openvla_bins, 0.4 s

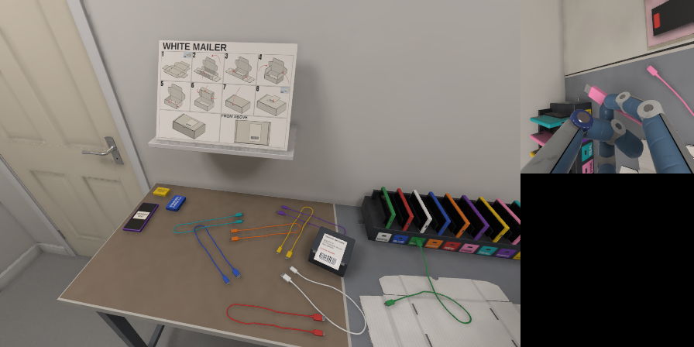R 912 295 538, 58 29 76, -55 83 10, 11, tips 0 27 99, 6 1 144, -6 2 144. Base. Camera 719, 0 -80 -60

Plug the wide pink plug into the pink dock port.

96 76 78 136 125 115 12 128 128 128 128 128 128 128 128 128 128 128 128
